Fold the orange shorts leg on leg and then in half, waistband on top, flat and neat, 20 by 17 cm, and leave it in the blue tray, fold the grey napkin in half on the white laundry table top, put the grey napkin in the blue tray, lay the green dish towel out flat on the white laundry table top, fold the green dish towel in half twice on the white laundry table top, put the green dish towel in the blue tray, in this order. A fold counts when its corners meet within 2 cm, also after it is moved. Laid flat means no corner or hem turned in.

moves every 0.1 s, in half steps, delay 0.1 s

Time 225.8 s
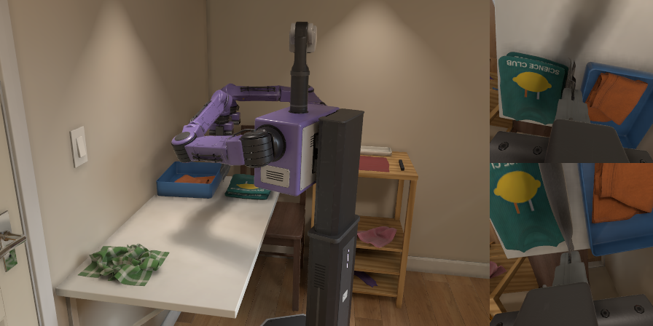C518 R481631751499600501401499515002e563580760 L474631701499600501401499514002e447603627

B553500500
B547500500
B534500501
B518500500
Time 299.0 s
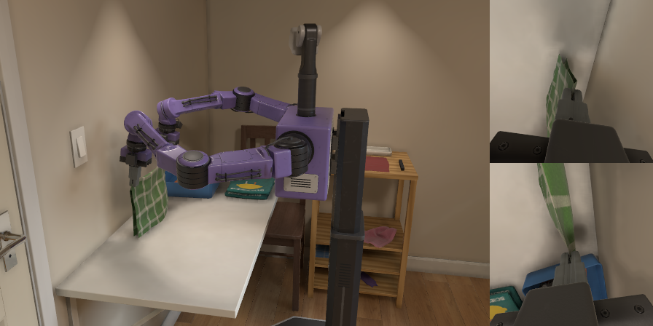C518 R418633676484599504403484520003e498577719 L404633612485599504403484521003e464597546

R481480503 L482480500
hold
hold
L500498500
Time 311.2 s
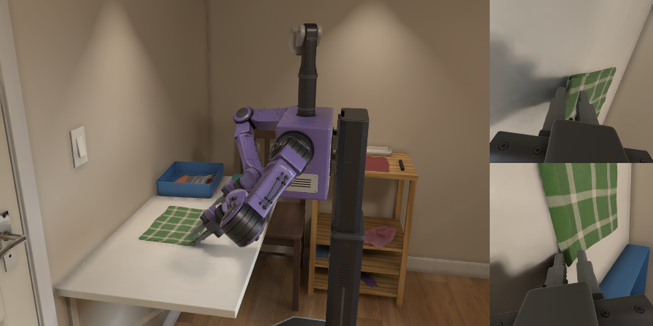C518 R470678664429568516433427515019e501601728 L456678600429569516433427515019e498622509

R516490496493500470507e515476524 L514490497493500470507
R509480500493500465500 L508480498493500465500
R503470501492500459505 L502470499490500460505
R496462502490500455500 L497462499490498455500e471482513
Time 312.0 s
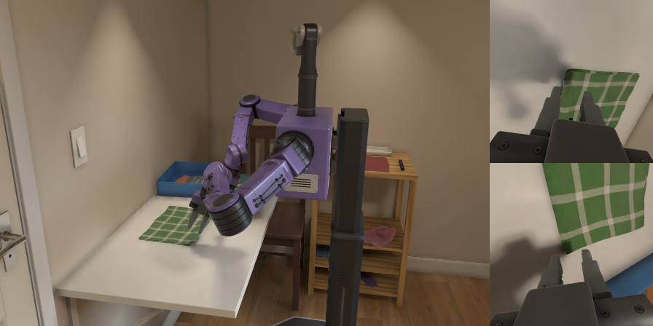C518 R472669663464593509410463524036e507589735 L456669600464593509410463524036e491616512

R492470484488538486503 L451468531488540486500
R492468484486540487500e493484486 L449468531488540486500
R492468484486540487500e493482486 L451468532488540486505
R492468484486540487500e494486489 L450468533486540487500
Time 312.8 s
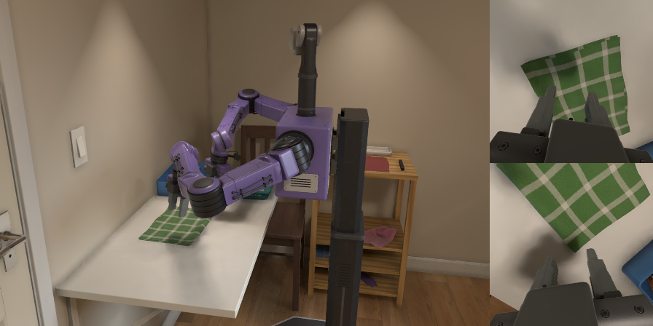C518 R469658658484598507427484567044e504581731 L439658611484599506427485567044e475610527

R490470481486540487500 L451468532489542488500e464476560
R489480474490542489500 L459478538490544489500e466478561
R488490468494544492503 L467490545494544492503e472482558
R488496459495546496500 L474496550495546496500e477488555
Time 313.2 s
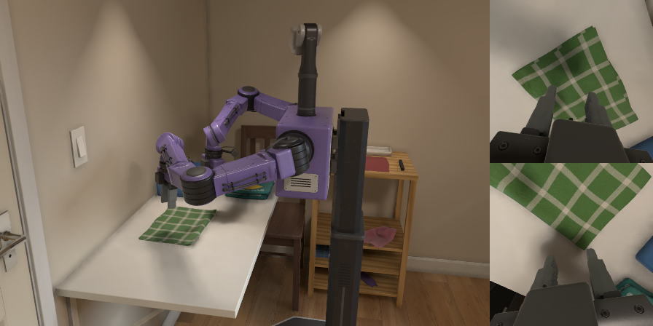C518 R467654654492600503445494583046e503578728 L431654617493600502445494583044e468606537

R487498457496548497500 L475498552496546497500e480490556
R487500457496548497500 L476500553496548497500
R485500458498546496500 L476500553498546496500
R485500458498546496500e479490452 L476500553498546496500
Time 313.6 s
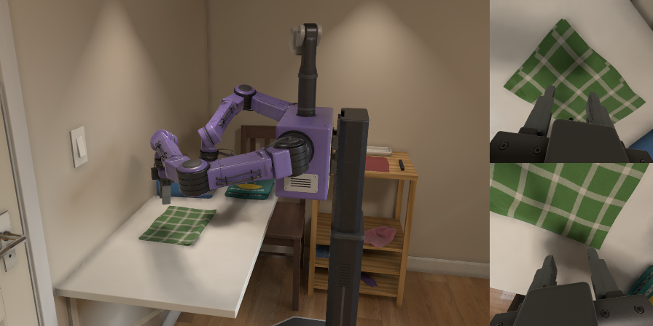C518 R465654647495600503470496595047e499576721 L427654626496600501470497595047e464604547

R484500456495546496500e481494456 L475500552498546496500
R486500456495548496500e483498459 L477500551498548496500
R487500457495546496500 L477498551498548496500
R487500457496546497500 L477498551498548496500
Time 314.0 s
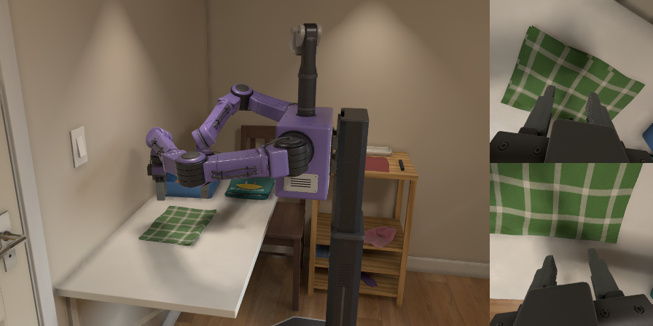C518 R462654640499600502498498600047e496574713 L423654635499600501497499600047e462601558

R486500460496544497500 L476498549497544499500
R490500472497532499500 L485500535499530498500
R494498485 L491500518500516500500
R500498496500504500500
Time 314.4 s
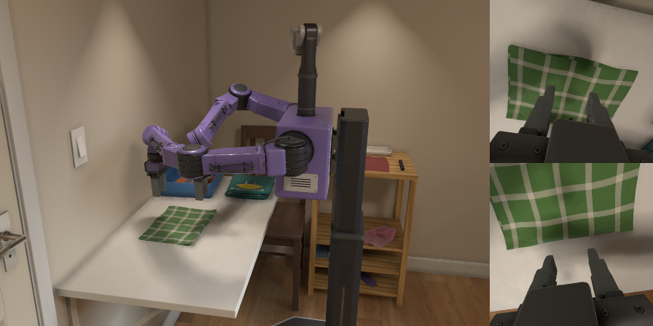C518 R460654634500600500521500598047e494573706 L419654642501600500521500598047e461598569

hold
hold
R500526500500500500500e495516498 L500524500500500500500
R499550498500502500503e489534497 L501550502500502500503
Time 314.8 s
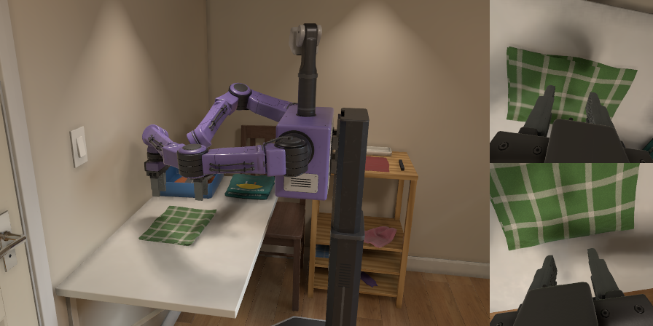C518 R460654633500600500521500598047e494572705 L419654642500600500522500598047e461598570

R499570498500504500500 L501570502
R496574497500504500500 L499574503500504500500
R498574496500504500500 L501574502500504500500
R501574497500504500503e488542486 L504574503500504500500
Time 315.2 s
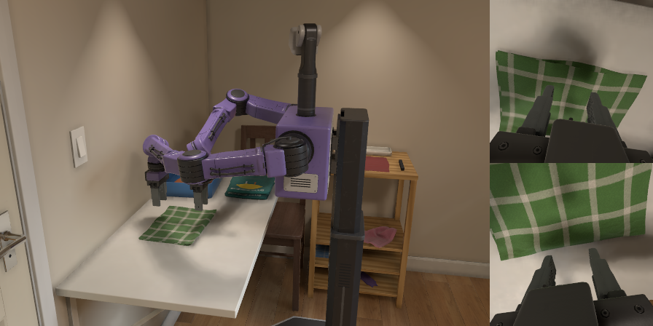C518 R459665633501600500523499597050e492578704 L419665643501600500523500597050e462603571

R501574497e490544489 L504574503500504500500
R499570498498504501500e492544493 L501570502501504502503
R499550498 L500550500
L500526500
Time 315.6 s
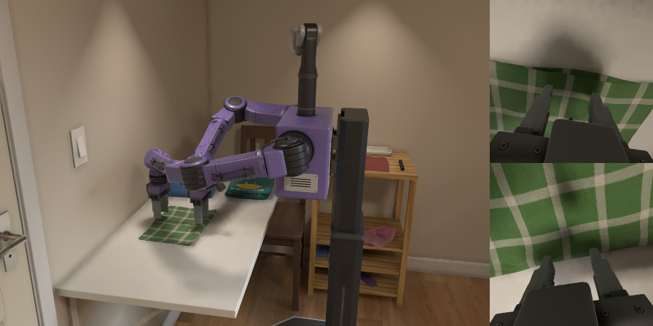C518 R459677633501600500525500597053e490585702 L420677643501600500526500597053e463609573

L501506502500500500500
hold
hold
hold
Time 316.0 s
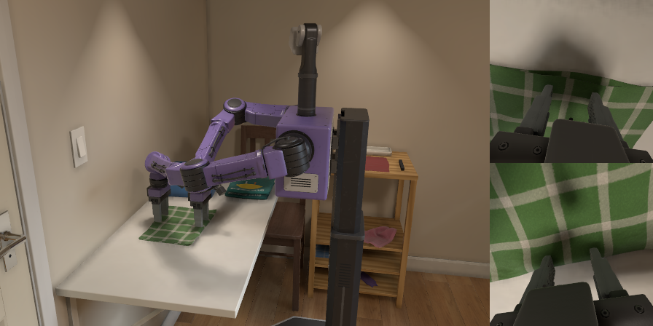C518 R460679632501600500526500597053e490587701 L420679643500600500526500597053e463611573

hold
R500506500 L501506497
R500512500 L501512497
R500520500 L501518497
R500520500 L499520498
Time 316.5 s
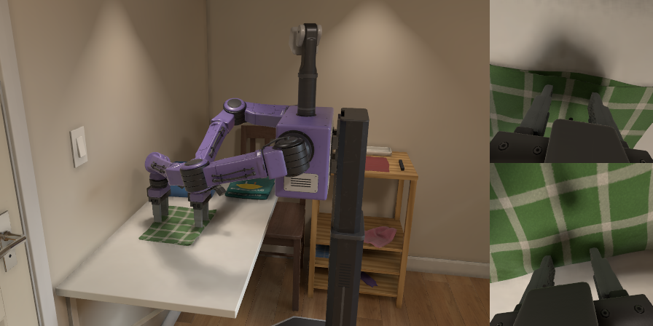C518 R459680633501600500526500597053e490587701 L420680643501600500526500597053e464611573

R500520500 L499520498
R500518500 L499518498
R500514500 L500512500
hold
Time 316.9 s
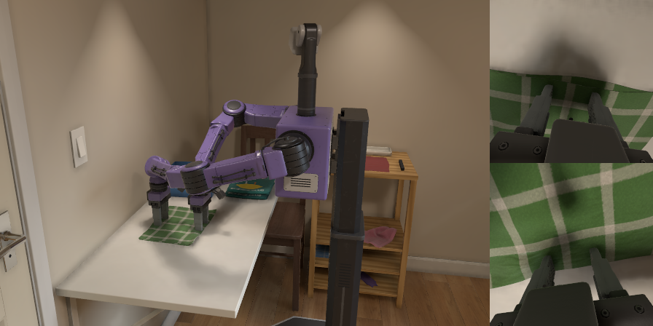C518 R459683632501600500526500597053e489589701 L420683643501600500526500597053e464613573

hold
hold
R500510500500500500494 L500510500499500498494
hold
hold
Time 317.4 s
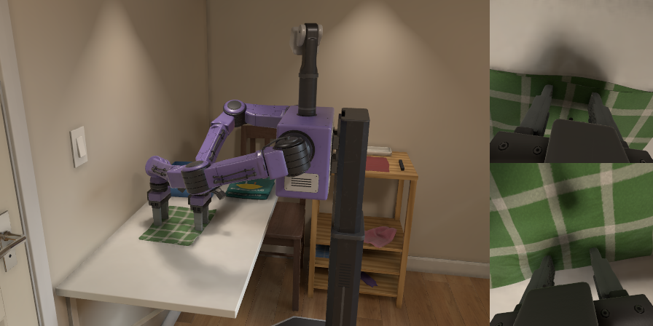C518 R459683632500600500526500597047e489589700 L420683643500600500526500597053e464613574

hold
hold
hold
R500510500501500497496 L499508498500500500496
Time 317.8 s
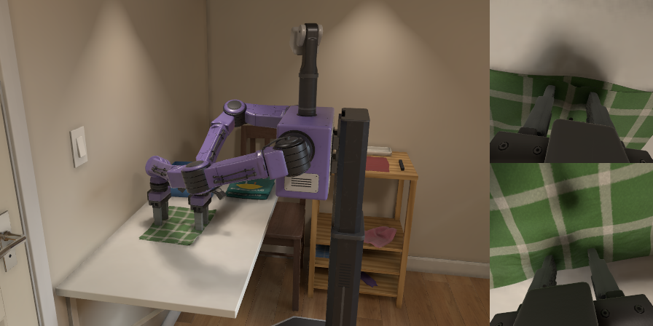C518 R459683632499600500526500597047e489589700 L420683643500600500526500597047e464613574

hold
hold
R501510502
R501510502499500498496 L499508498499500498496
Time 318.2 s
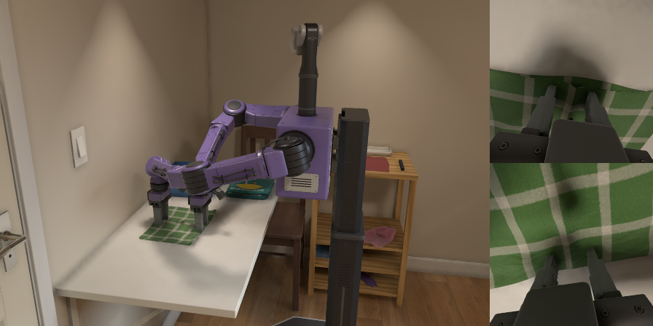C518 R459683632500600500526500597043e489589700 L420683643499600500526500597043e464613573

hold
R501510502499500498495 L499510498499500498495
hold
R500510500502500499495 L500510500499500498496
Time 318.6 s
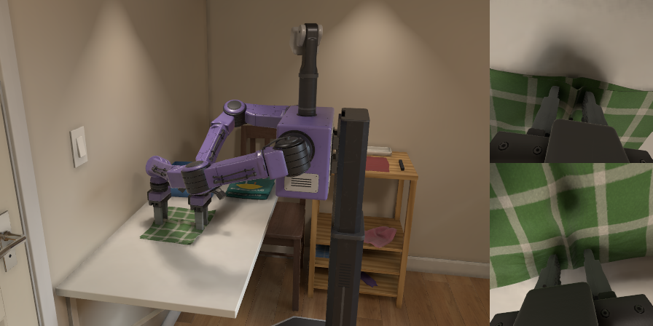C518 R459683632500600500526500597036e489589700 L420683643500600500526500597035e464613573

hold
R500510500499500498496 L500510500501500497495
R501510502499500498500
R499510503499500498495 L499510498499500498496
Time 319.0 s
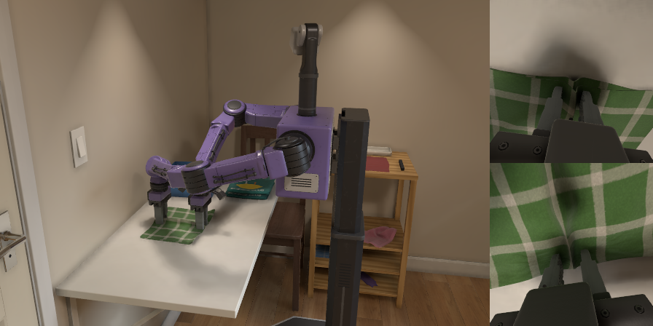C518 R459683632500600500526500597028e489589700 L420683643500600500526500597027e464613574

hold
R498510501501498497495 L500510500500500500495
hold
R499510503500500500495 L499510498502500499496
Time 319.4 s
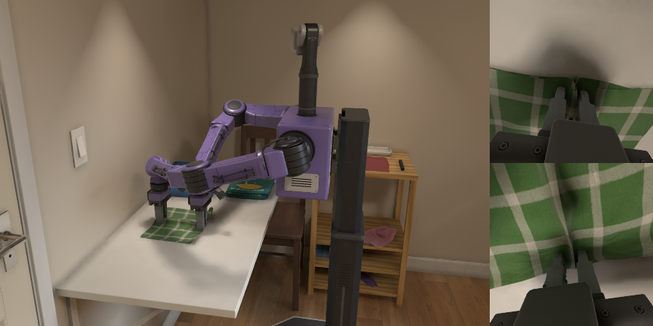C518 R459683632500600500526500597020e489589700 L420683643500600499526501597019e464613574

R501510502500500500500
R499510503500500500492 L498510501499500498492
R499510503501500497492
R501510502501500497495
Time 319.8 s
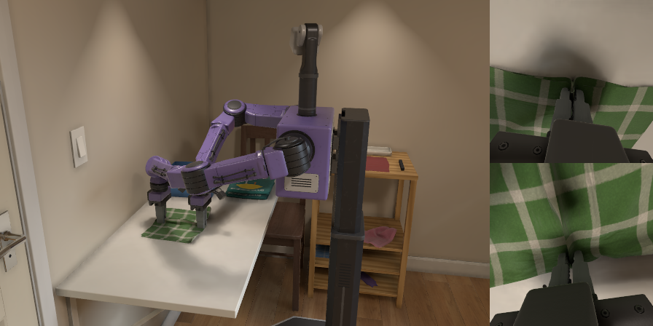C518 R459683632500600500526500597009e489589700 L420683643500600500525500597007e464613573

R501510502501500497495
Re500512504
Le503510501
hold
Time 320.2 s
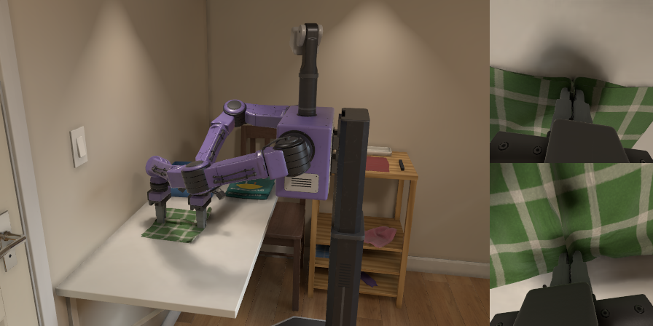C518 R459683632500600500526500597007e489589700 L420683643500600500525500597007e464613574

hold
hold
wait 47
R501500502 L499498498
R501488502 L499488498
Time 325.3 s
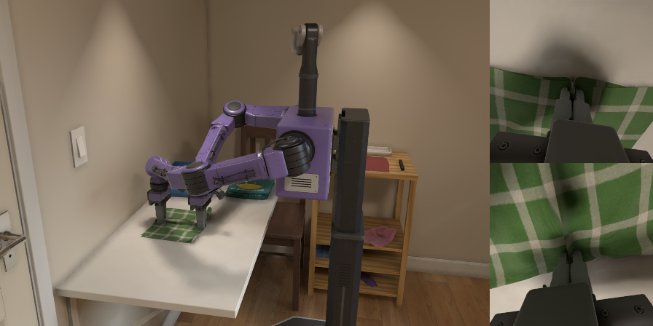C518 R459683632500600500526500597007e489590701 L420683643500600500525500597007e464614574

R501478502 L497478499
R500466500500500500500 L500468500500502500495
R502460499 L500456500
R502450499 L502450499
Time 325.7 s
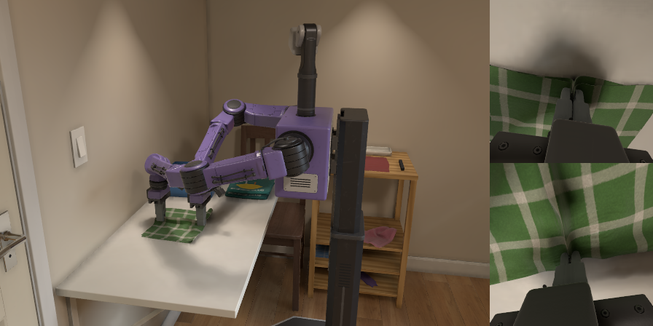C518 R459680633501600500526500597002e490588701 L419680643500600500526500597004e464612573

R500446500 L500446500
R500444500e507470510 L500446500
R500446500e507474510 L500444500
R500444500e507474510 L500444500
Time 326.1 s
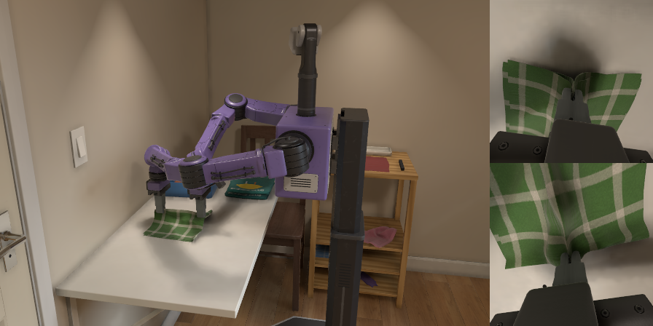C518 R459671632501600500526500597002e491582702 L420671643500600500526500597004e462607571

R500444500e508470507 L498444501
R502444499e508470507 L500444500
R502446499e510470506 L500444500
R502444499e510472506 L500444500
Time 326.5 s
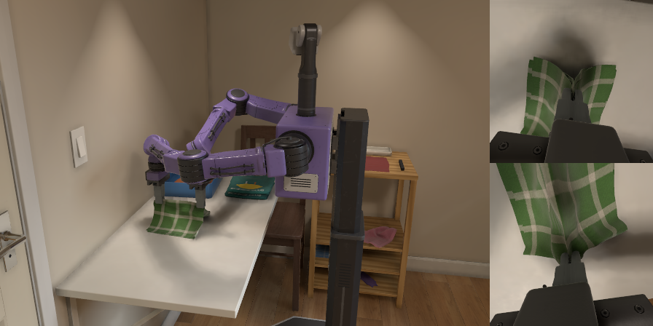C518 R459662632501600500526500597002e492577704 L419662643500600500526500596004e462602571

R500444500 L500444500
R499446503500496500500 L499446498500496500500
R497460515500484500500 L492458493500484500500
R495474530500468500500 L485474485500468500500
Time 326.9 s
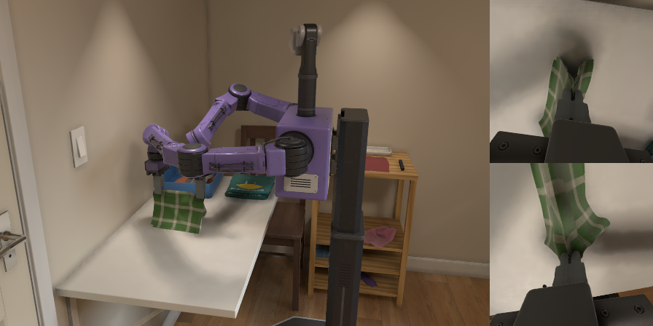C518 R459652632500600500526500597002e494572705 L420652643500600500526500597004e461597570

R491484543500456500500e508514541 L480486479500456500500
R487488548500452500500e507520544 L481490476500450500500
R484490547500450500500e508522541 L483488477500450500500
R482490548502452499500e508520537 L486488478500450500500
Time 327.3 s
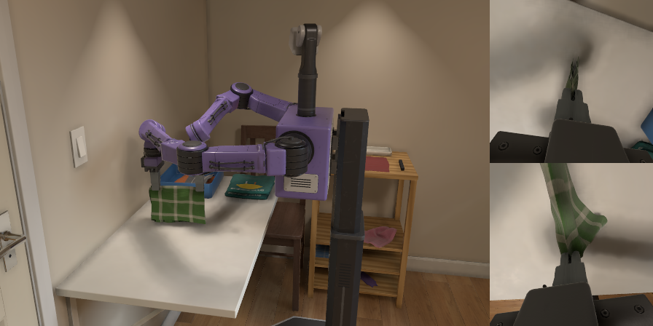C518 R458648638500600500504500600002e495573711 L417648640500600500504500600004e461596569

R480490547502450499500 L490488476500450500500
R477488546502452499500 L492488477500450500500e501508484
R474488545500450500500 L495490478500452500500
R471490544500452500500 L496490480500452500500
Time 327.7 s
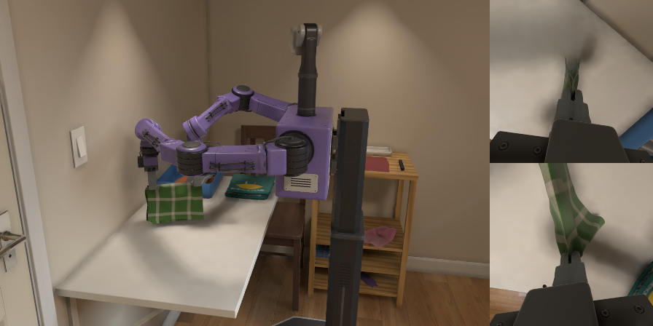C518 R454646646500600500475500597002e497576717 L415646636501600500475500597004e461596566

R470492545503450501500 L497492481501450502500
R467496545503452501500 L498494483504450503500
R462498545504450503500e501526515 L501498484504450503500
R459500542504452503500 L501500486504452503500
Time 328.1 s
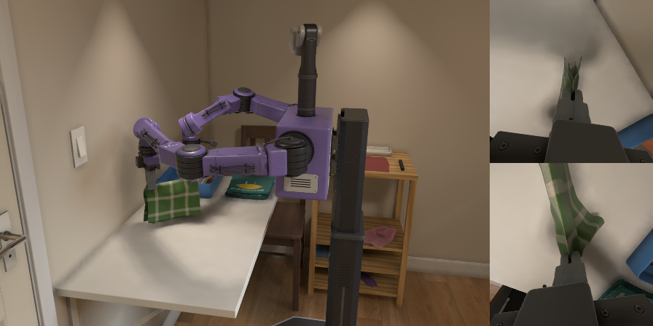C518 R449645654500600501448499586002e498579721 L414645633500600501448499586004e461597563

R456500541505452504500 L505502488504452503500
R455502539505452504500 L506500490504452503500
R454500538505450504500 L507500492502450504500
R455500535505450504500e496528502 L510500493502450504500
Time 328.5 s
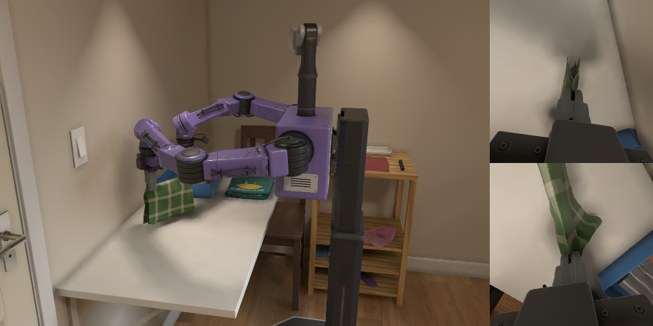C518 R442645661498600503426496567002e498583723 L415645630498600503426496567004e462599559

R451500532503450505500 L511500494503450505500
R451500531502452504500 L512498498503450505500e504522486
R448500530501452506500 L513500500502452504500
R452500525503454505500 L513500502502454504500
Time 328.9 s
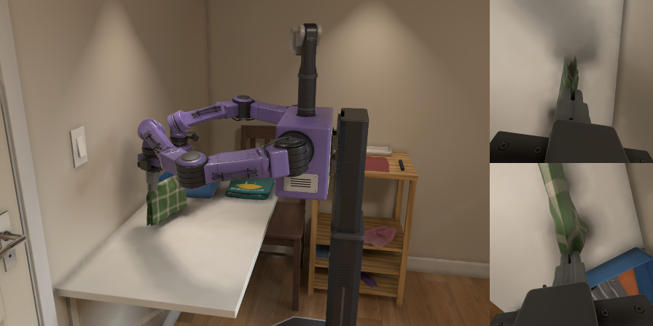C518 R434645667494600503410494543002e498587723 L416645629494600503410493543004e462601556

R465500516502466504500 L510500502499468503500
R481500508501482502500 L505500502499482503500
hold
hold
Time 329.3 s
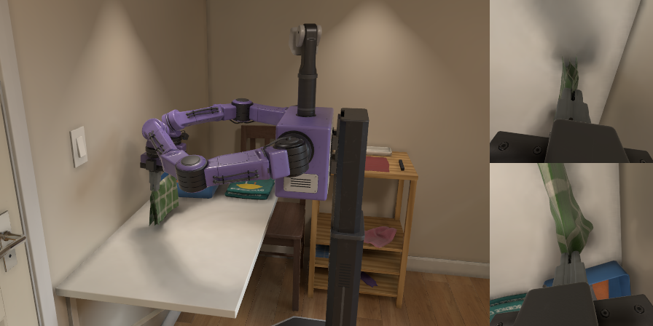C518 R428645670492600503403492523002e497590722 L418645630492600502403492524004e463603556

hold
hold
hold
hold
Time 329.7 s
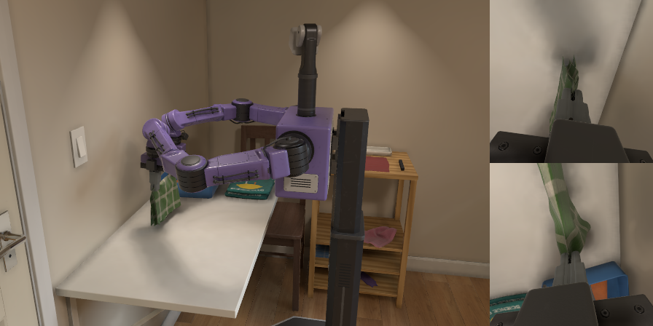C518 R427645670492600502403491522002e497590722 L418645630492600502403491523004e463603556

hold
hold
hold
hold
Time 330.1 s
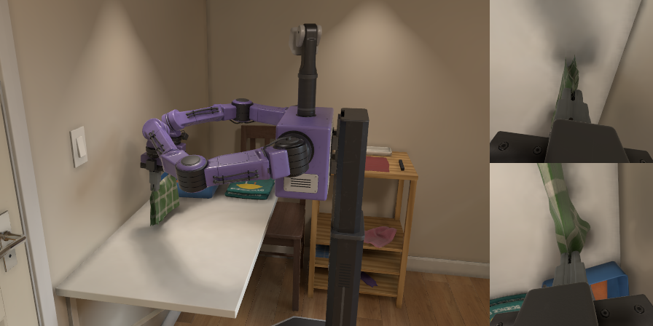C518 R427645670492600502403491523002e497590722 L418645630492600502403491523004e463603556

hold
hold
hold
hold
